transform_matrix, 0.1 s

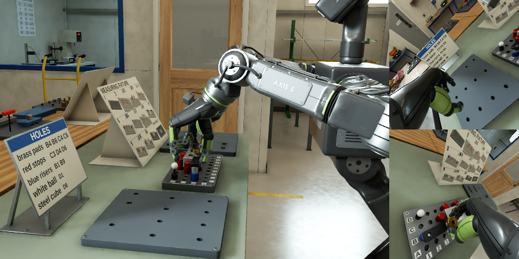R 450 66 84, 1 0 -100, 63 -78 0, 23, tips 15 28 124, 24 65 126, 5 66 125, -10 43 56, -22 42 51. L 423 386 156, 0 0 -100, -99 17 0, 28, tips 15 -17 124, 15 -77 125, 6 -43 75, -10 -40 66, -22 -39 60. Base. Camera 296 1172 399, 14 -96 -22, -99 -15 2
right matrix: 0.779 0.627 0.007 0.450 0.627 -0.779 0.003 0.066 0.007 0.002 -1.000 0.084; gripper: 0.023; thumb: 0.015 0.028 0.124; index: 0.024 0.065 0.126; middle: 0.005 0.066 0.125; ring: -0.010 0.043 0.056; little: -0.022 0.042 0.051
left matrix: -0.171 -0.985 -0.001 0.423 -0.985 0.171 0.003 0.386 -0.003 0.001 -1.000 0.156; gripper: 0.028; thumb: 0.015 -0.017 0.124; index: 0.015 -0.077 0.125; middle: 0.006 -0.043 0.075; ring: -0.010 -0.040 0.066; little: -0.022 -0.039 0.060
base: 0.000 0.000 0.000

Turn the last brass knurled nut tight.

right matrix: 0.984 0.179 0.007 0.449 0.179 -0.984 -0.002 0.067 0.006 0.003 -1.000 0.084; gripper: 0.008; thumb: 0.021 0.060 0.111; index: 0.021 0.046 0.118; middle: 0.005 0.051 0.118; ring: -0.011 0.043 0.056; little: -0.021 0.041 0.051
left matrix: -0.171 -0.985 0.000 0.423 -0.985 0.171 0.003 0.386 -0.003 0.000 -1.000 0.156; index: 0.016 -0.078 0.125; little: -0.021 -0.039 0.060
